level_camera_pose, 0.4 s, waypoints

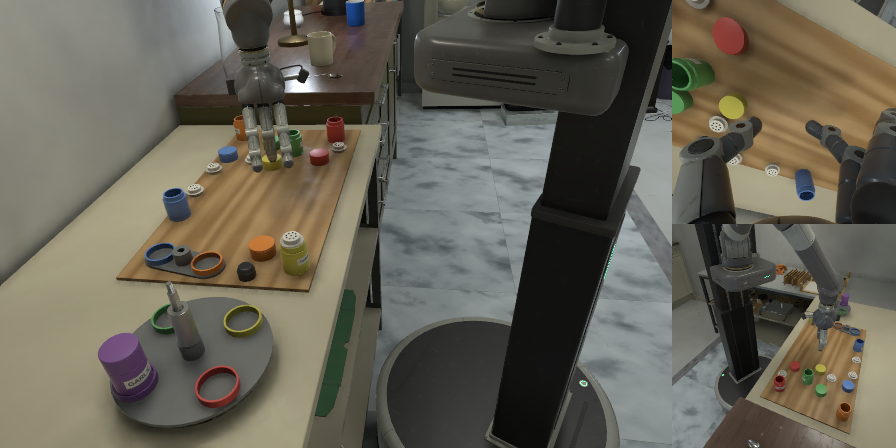R -177 422 942, 1 100 -1, 17 -1 -98, 59, tips 0 -42 176, 30 123 159, 0 40 178, -30 124 157. Base. Camera 533, -4 56 83, 100 8 0
R456605486501600499517499402059t500500500i500500500m500500500r500500500 B500500500

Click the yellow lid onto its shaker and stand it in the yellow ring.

R451611506500600499517499401059i500502498r500499501
